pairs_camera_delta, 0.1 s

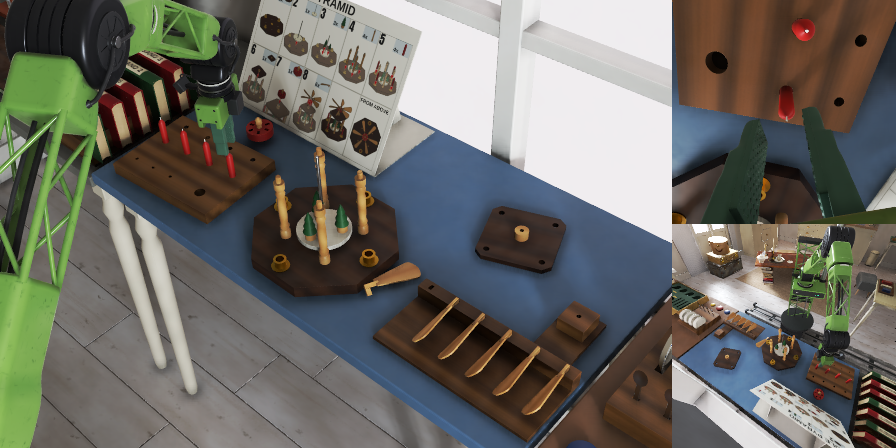R -213 -148 1778, 6 73 68, 23 -67 70, 30. Base. Camera 1950, -6 -73 -68

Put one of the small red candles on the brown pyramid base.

position x=+2 y=+7 z=+7 rotation rx=+0.0 ry=-0.1 rz=+0.0 | base forward=+0 left=+0 turn_left=+0.0
